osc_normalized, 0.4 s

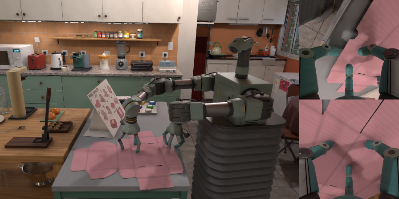R 587 -67 17, 0 0 -100, -100 -1 0, 81, tips 0 -49 146, 42 24 146, -42 24 146. L 372 -43 12, 20 0 -98, 50 86 10, 44, tips 0 30 133, 26 -15 132, -26 -15 132. Base. Camera 719 1150 693, -18 -93 -31, -98 18 2

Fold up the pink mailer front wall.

[0.000, 0.000, 0.000, 0.000, 0.000, 0.000, -0.21, 0.000, 0.000, 0.000, 0.000, 0.000, 0.000, 0.006, -0.001, 0.005, 0.044, -0.003, -0.020, 0.000, -0.007, -0.001, 0.38, 0.000, 0.000, 0.000, 0.000, 0.000, 0.000, 0.000, 0.000, 0.000, 0.000, 0.000, 0.000]
